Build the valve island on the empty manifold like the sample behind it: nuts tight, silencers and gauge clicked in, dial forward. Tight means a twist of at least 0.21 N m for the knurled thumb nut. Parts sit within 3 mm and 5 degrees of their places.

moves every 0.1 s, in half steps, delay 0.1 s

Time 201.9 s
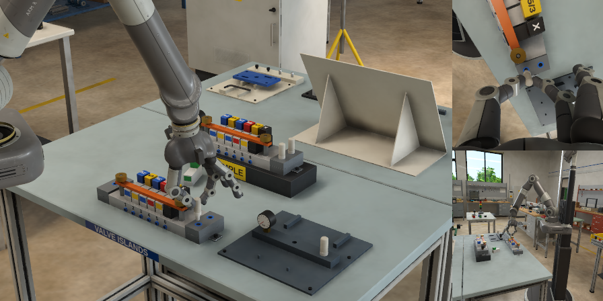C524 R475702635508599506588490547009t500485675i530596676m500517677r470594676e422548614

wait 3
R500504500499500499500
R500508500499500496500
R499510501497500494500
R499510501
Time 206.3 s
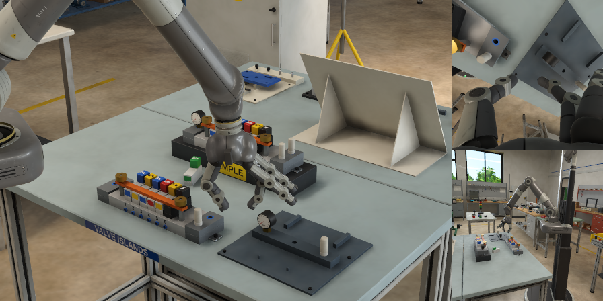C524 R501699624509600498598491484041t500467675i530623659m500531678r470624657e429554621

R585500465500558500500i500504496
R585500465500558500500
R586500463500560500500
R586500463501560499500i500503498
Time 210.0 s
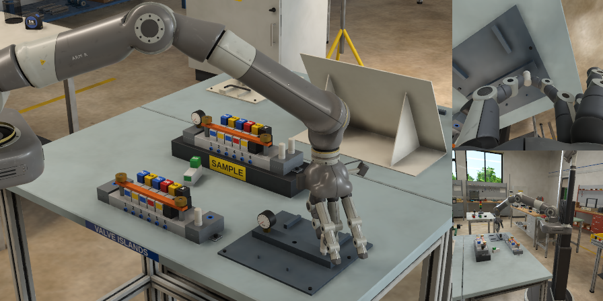C524 R546709605502600494532494405009t500482674i530615665m500515677r470615665e457596623

R470424517500490500500i500492505r500492505
R445426532501482501500i500492505r500493504
R419448548500476500500i500492505r500493504e441398516
R402476559500470500500i500492504r500494503
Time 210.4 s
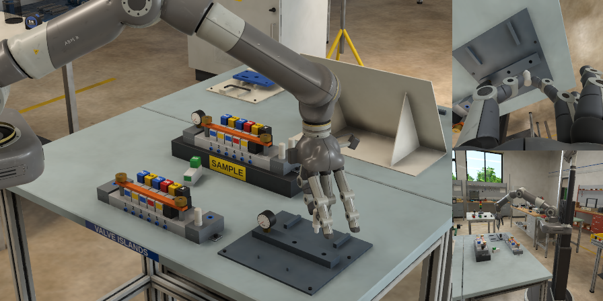C524 R540694609503600495538494408009t500482674i530606671m500515677r470605671e450581626

R395492563501468501500
R395498563501468501500r500496502
R396500562500468503500i500496501r500496502
R395500563500468503500
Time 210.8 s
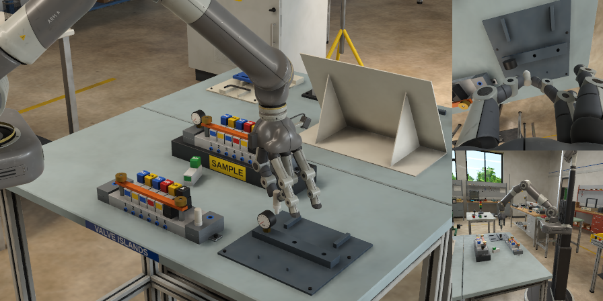C524 R521690621505600496556494418009t500482674i530598675m500515677r470600674e435562629

R396500562501468501500
R398504560501468501500
R406516555501470501500
R418532550501474501500
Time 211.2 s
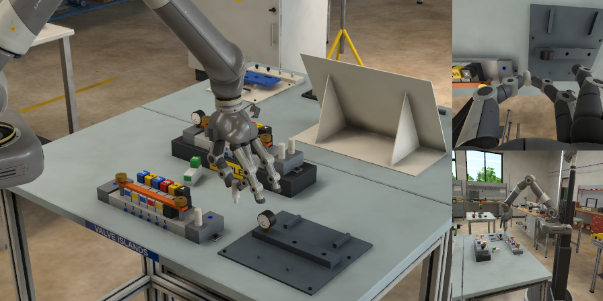C524 R498690634506600497575494434009t500482674i530594676m500515677r470596676e422550632

R447544531501484501500
R474546516500492500500
R491536505
R499522501
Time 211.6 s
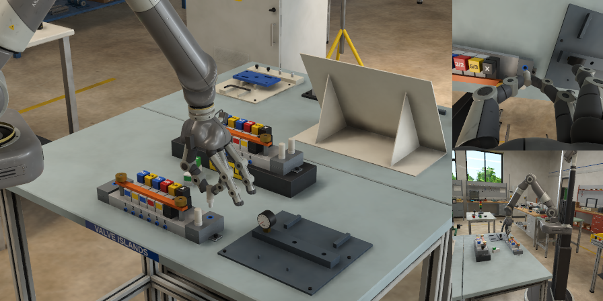C524 R482699643507600499585493448009t500482674i530594676m500515677r470596676e421550635

R500510500
hold
hold
hold
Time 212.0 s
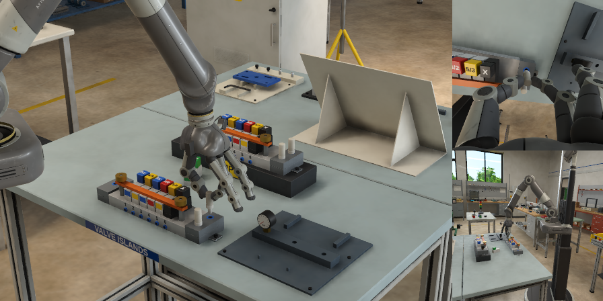C524 R482702644507600499585494448009t500482674i530594676m500515677r470596676e423551636

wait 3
R501502499499500501500
R501506499497500503500
R500510500
R500512500497500500500
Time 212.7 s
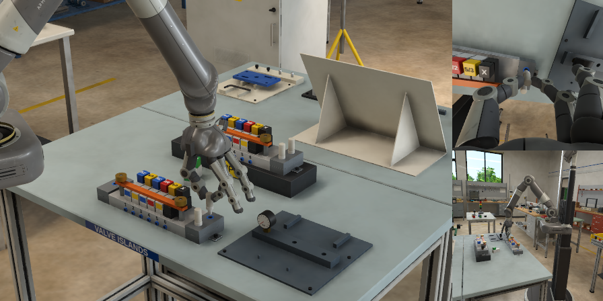C524 R482703643505600497585494448009t500482674i530594676m500515677r470596676e423552636

R500510500
R501510501
R500512500
R499512499
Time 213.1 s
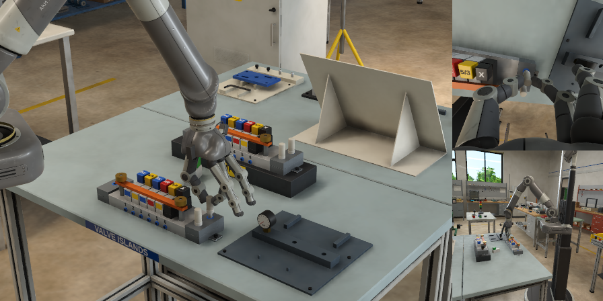C524 R482706643506600496585493448009t500482674i530594676m500515677r470596676e425554638

R499510499
R500510500
R500512500
R500512500
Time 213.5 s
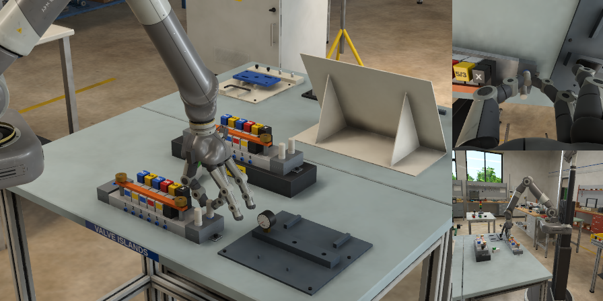C524 R482708643506600496585493448009t500482674i530594676m500515677r470596676e426555638

R500512500
R499514499
R499518499
R499524499
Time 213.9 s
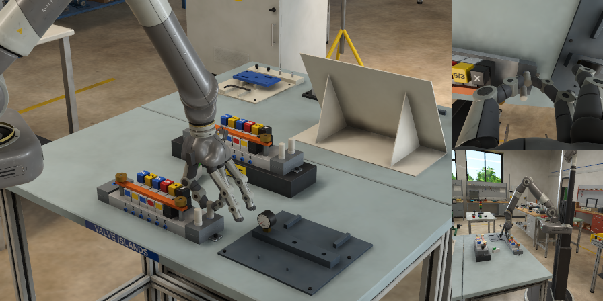C524 R482709643506600497585493448009t500483674i530594676m500515676r470596676e427556638

R503500500500500500500
R500498500
hold
hold
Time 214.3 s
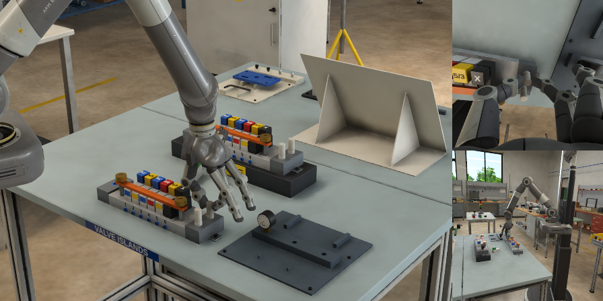C524 R482709643506600497585493448009t500482674i530594676m500515677r470596676e427556638

hold
hold
R499500499
R499498499501500501500
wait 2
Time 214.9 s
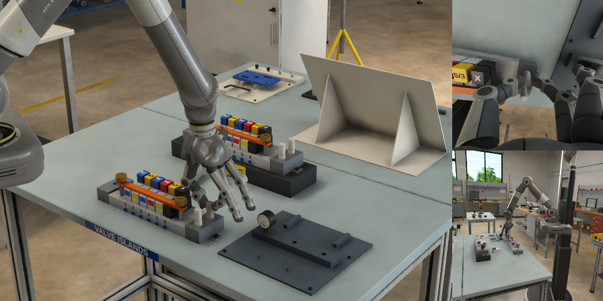C524 R482709643506600497585494448009t500482674i530594676m500515677r470596676e427556638

Rt500524489m500464480r500499500
Rt500508497m500486495
R500496500t500499500m500501500r500501500
R500492500t500498500m500502500r500501500
R500484500t500497499m500503499
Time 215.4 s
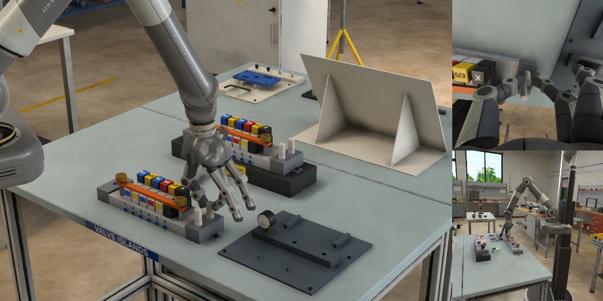C524 R482709643506600497585494448012t500481675i530594676m500516677r470596676e427555638

R501472499500498500500t500497499m500503499
R507458496500490500500t500486500i500514493m500514500r500514492
R516450493500480500500t500487501i500517491m500515501r500517490
R537458487500456500500t500489501i500521488r500516490
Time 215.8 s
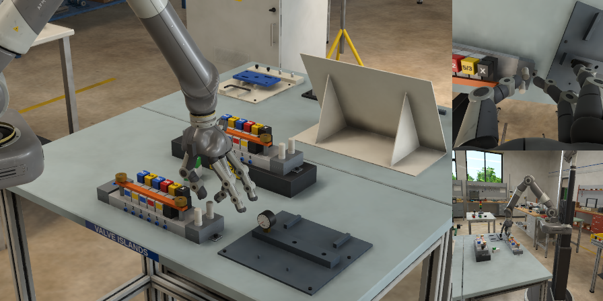C524 R483703643506600497587494450022t500476674i530597675m500521677r470599675e424552636

R554472479499434501500t500494501i500515490r500514490
R567486475499422501500i500512491r500512490
R570496473501416501500i500509493r500510492
R569502474501414501500
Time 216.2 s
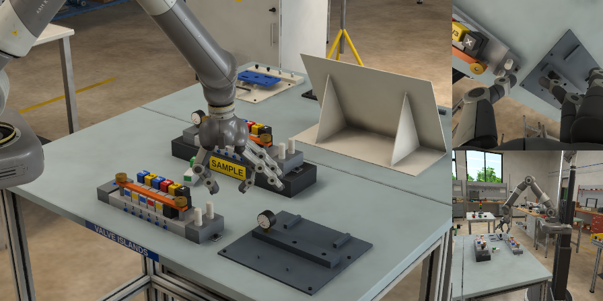C524 R495696639506600500600494501044t500465676i530620661m500533678r470620661e426552627

R569502474500416500500
R566504477500420500500
R559510478501428499500
R544520483501446499500
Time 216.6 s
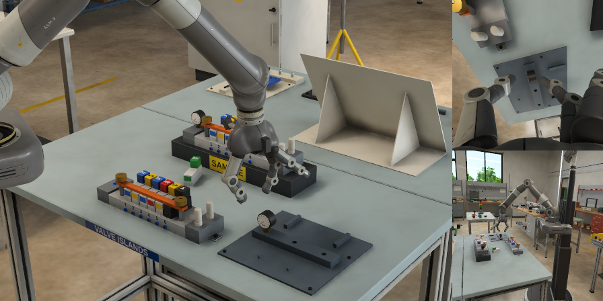C524 R510697633504600503580495560045t500465676i530624657m500533678r470625657e435560615

R527524488501466499500
R513522496499482499500
R504518499499494499500
hold
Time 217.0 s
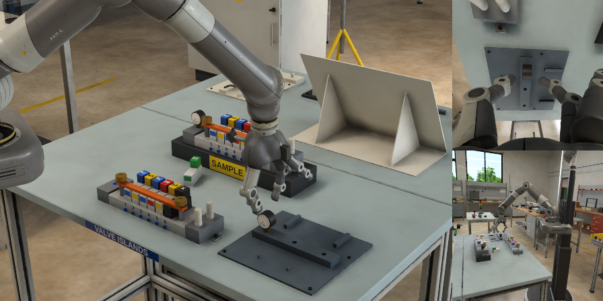C524 R515701631503600504564495577045t500465676i530624657m500533678r470625657e441567610

hold
R500500500
hold
hold
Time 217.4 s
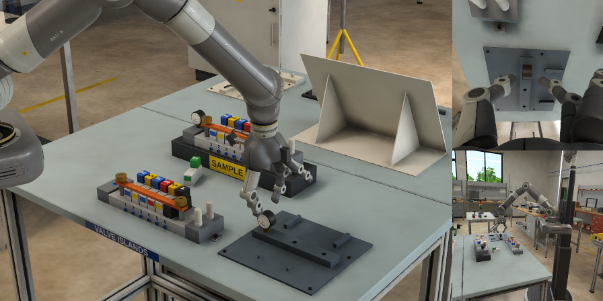C524 R515702631503600504564495576045t500465676i530624657m500533678r470625657e441568610

hold
R499514501t500504500m500497500
R499532501m500496500
R500542503t500504500
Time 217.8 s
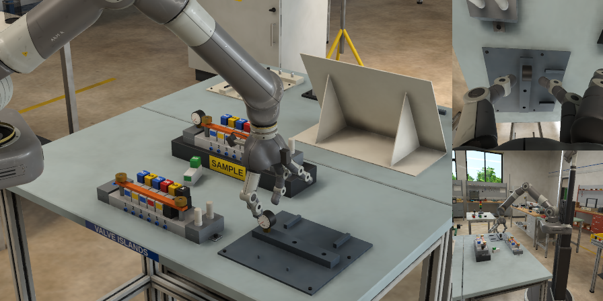C524 R515705631503600504564495576042t500466676i530624657m500532678r470625657e442568611

R501540501501500499500t500504500m500496500
R500528500t500504500m500496500
R499516499t500504500
Rt500504500m500496500
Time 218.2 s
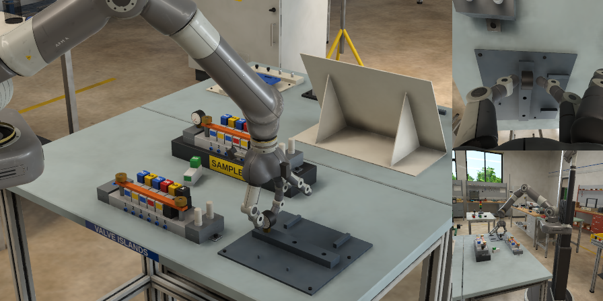C524 R515712631504600505564494576033t500471676i530624657m500527677r470625657e445573611

Rt500504500
Rt500504500m500496500
R500500500t500504500
Rt500504501m500496501
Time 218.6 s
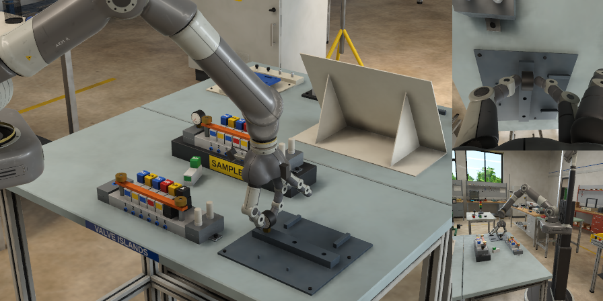C524 R515712631504600505564494576025t500475675i530624657m500523677r470625657e445573611

Rt500504501
Rt500505500m500496500
Rt500500499m500494500
Rt500513495i500498501m500481492r500498501
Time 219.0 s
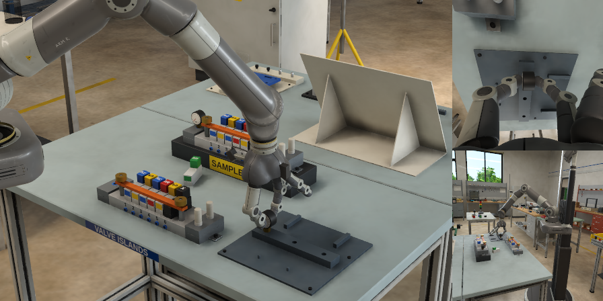C524 R515712631504600505564494576019t500478676i530624657m500521678r470625657e445573611

Rt500525488i500495504m500463480r500495504
Rt500536481i500492506m500452468r500493506
Ri500492506m500453470r500492506
R500494500i500492506m500453470r500492506
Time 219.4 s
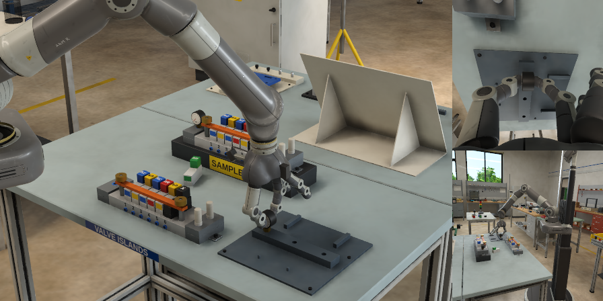C524 R515712631504600505564494576015t500480675i530618662m500518677r470619662e445573611

R500482500i500492505r500492506
R499466501i500492505r500492505
R499448501i500492505r500492505
R496428501i500492505r500492505
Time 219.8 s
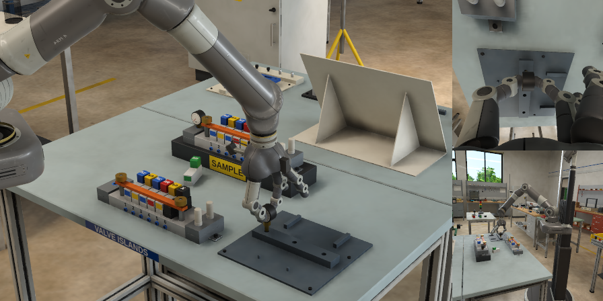C524 R515707632504600505564494576015t500480675i530609668m500518677r470609669e444571610

R491408505i500492505r500492505
R468416519i500492504r500492505
R434446540i500492504r500494503
R409476555
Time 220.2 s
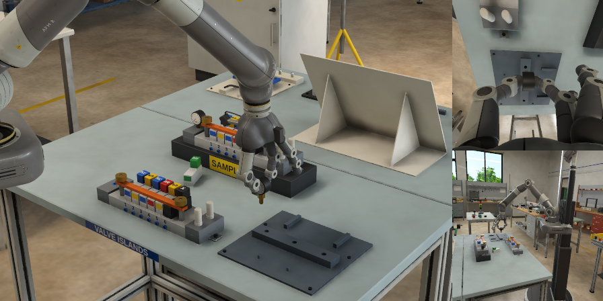C524 R510690634505600505564493576015t500480675i530599674m500518677r470600674e435560611

R402492559
R400498560i500498501r500498501
R400500560
R402500559501500501500
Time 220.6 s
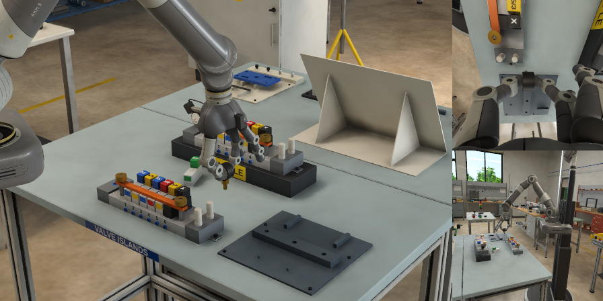C524 R489688648505600505564493576015t500480675i530595676m500518677r470597676e423549617

R402500559
R400500558
R399500559500500500500
R400500560
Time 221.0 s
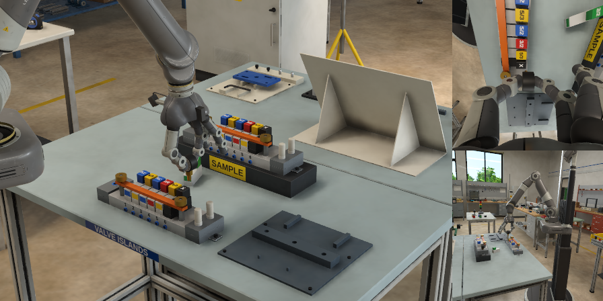C524 R470688659505600505564493576015t500480675i530595676m500518677r470596676e412543624

R400500560
R402500559501500501500
R402500559
R402500559
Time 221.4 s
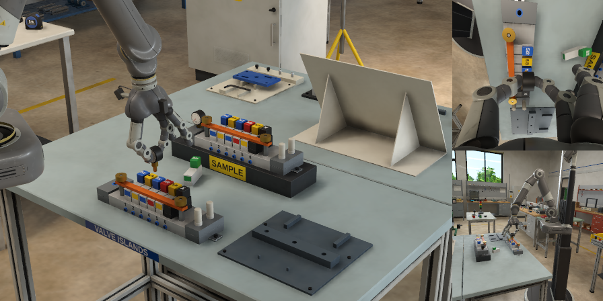C524 R445688673505600505565492576015t500480675i530595676m500518677r470596676e402538630

R402500559501500501500
R411516554
R429542542
R455558525
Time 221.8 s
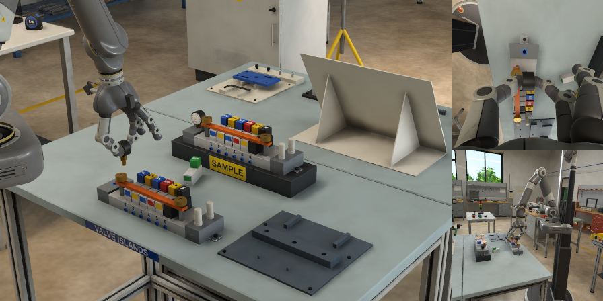C524 R424691686505600506565492576015t500480675i530595676m500518677r470596676e394537637

R483556511
R496542501
R500526500501500499500
R500514500
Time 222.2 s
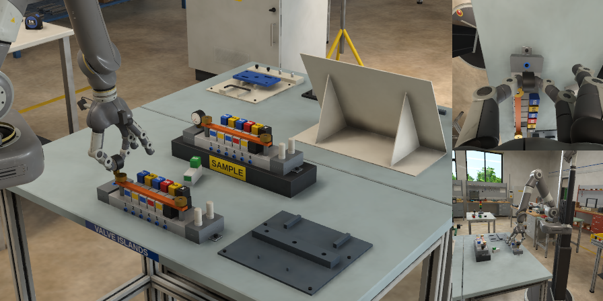C524 R420702688505600506565493576015t500480675i530595676m500518677r470596676e399542648

hold
hold
R501498499
hold
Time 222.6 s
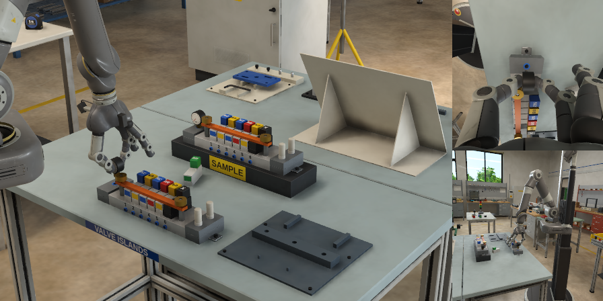C524 R420703688505600506565492576015t500480675i530595676m500518677r470596676e399543650

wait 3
R499500501
R496502504501500499500
R493504507
R491506505501498499500
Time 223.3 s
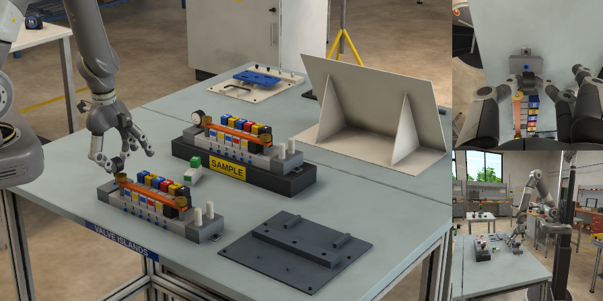C524 R420703689506600507565491576015t500480675i530595676m500518677r470596676e399543651

R493504507
R494504505501498499500
R496508504
R497510500
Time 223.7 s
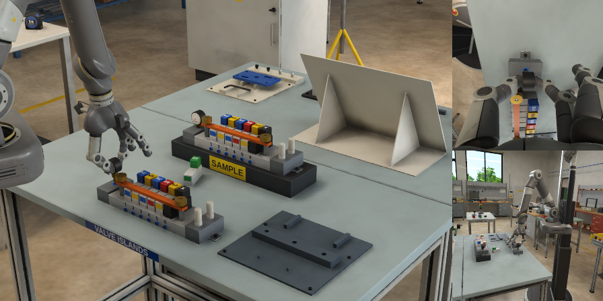C524 R418705690507599508563490577015t500480675i530595676m500518677r470596676e398543653

R500510500
R501510499
R501512499
R500512500
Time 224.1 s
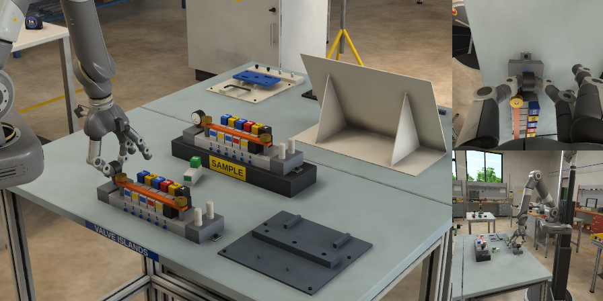C524 R418707690507599508563490577015t500480675i530595676m500518677r470596676e398545656

R500510500
R500510500
R500510500
R500510500
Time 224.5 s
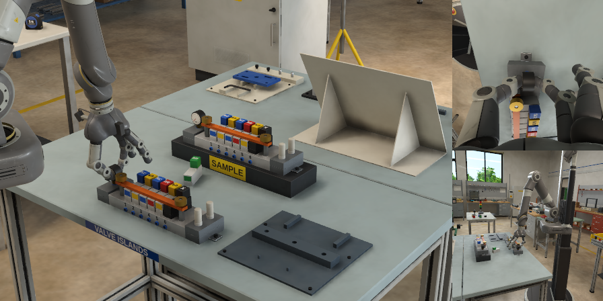C524 R418710690507599508563490577015t500480675i530595676m500518677r470596676e399546658

R500514500
R500518500t500532483m500452469r500499500
R501500501
hold
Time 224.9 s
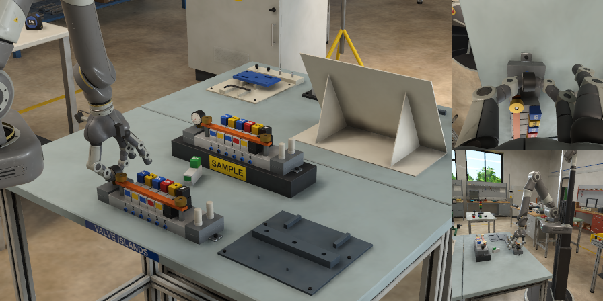C524 R418710690507599508563489577014t500481674i530595676m500519677r470595676e399547660

R500500500
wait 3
R500498500
R500496500
hold
hold
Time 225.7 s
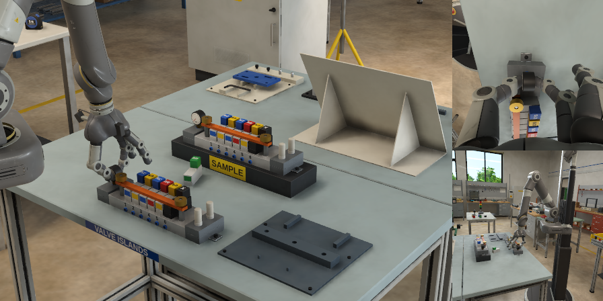C524 R418710690507599508563490577015t500481675i530595676m500518677r470595676e399547659

R500498500t500517493m500473488
Rt500499500m500499500
R500496500t500499500m500501500
R500492500t500498500m500502500
R499486499t500498499m500503499
R499478499499500501500t500492500i500509496m500508500r500509496
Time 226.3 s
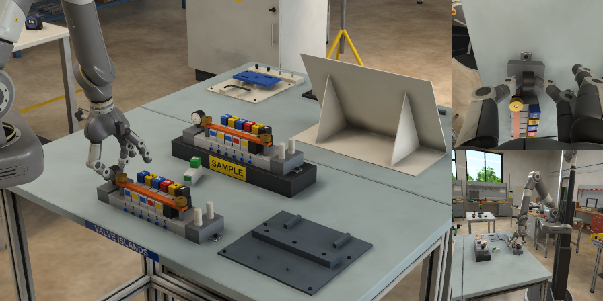C524 R418709690507599508563490577020t500478675i530595676m500521678r470595676e399546658

R500466500497500503500t500484500i500519490m500516500r500517491
R501452501496500504500t500487501i500519489m500512501r500520488
R501438501494500505500i500515490r500519487
R500428500494500505500i500510492m500502500r500513490
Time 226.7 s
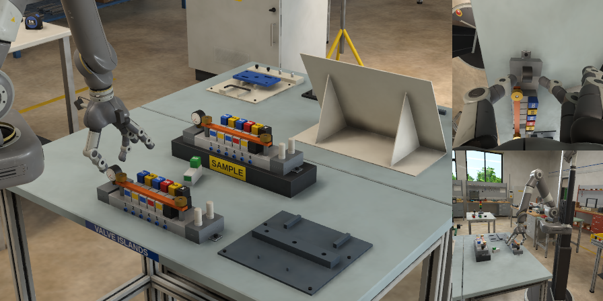C524 R418700690505600505564493577046t500465676i530612667m500534678r470612667e397542650

R500428500494500505500t500498500i500510492r500509493
R499434501494500505500i500507494r500505496
R500450503494502505500r500503497
R501464501
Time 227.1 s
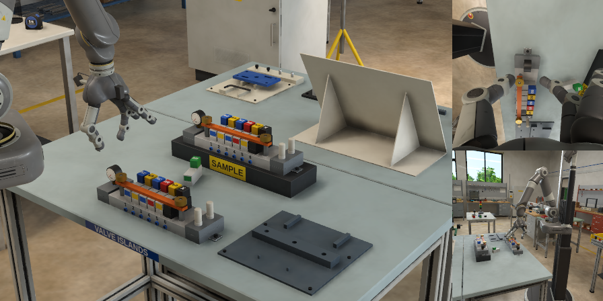C524 R418686690502600502564497577049t500463676i530623658m500535678r470624658e390536639

R501482501497500503500i500503497r500502498
Rr500503497
Rr500503497
Rr500504496
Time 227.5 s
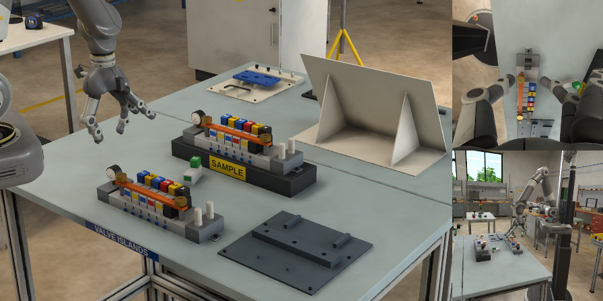C524 R418681690500600500564500577050t500462676i530622659m500535678r470621660e388535637

Rr500503497
hold
hold
R501502499r500503497
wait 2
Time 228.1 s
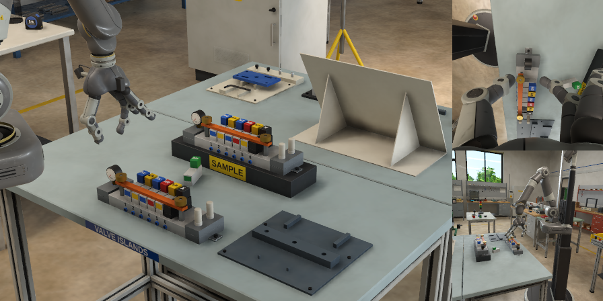C524 R418681690500600500564500577050t500462676i530622659m500535678r470620661e388535637

Rr500503497
hold
Rr500503497
Rr500503497
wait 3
Rr500506495
hold
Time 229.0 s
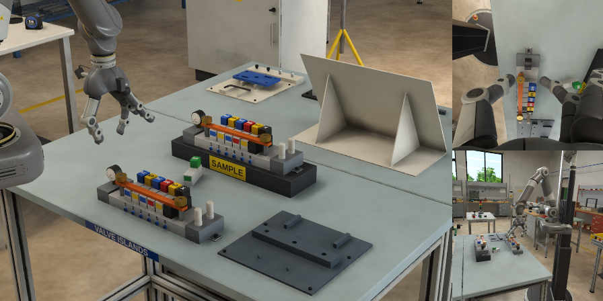C524 R418682690500600500564500577050t500462676i530622659m500535678r470615665e388535637

hold
Rr500505496
Rr500505496
Rr500505496
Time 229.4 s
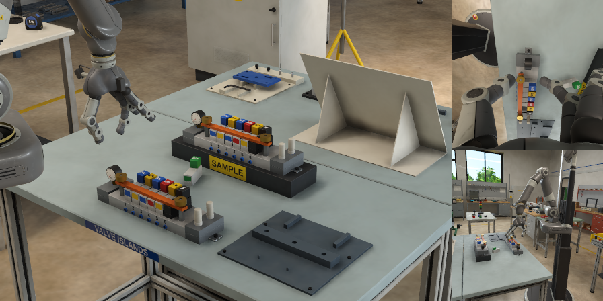C524 R418682690500600500564500577050t500462676i530622659m500535678r470620662e388535637

Rr500504496
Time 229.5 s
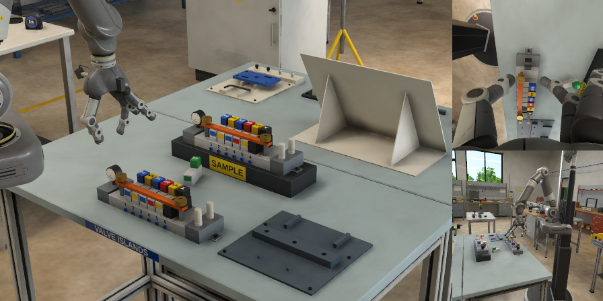C524 R418682690500600500564500577050t500462676i530622659m500535678r470621660e388535637

done
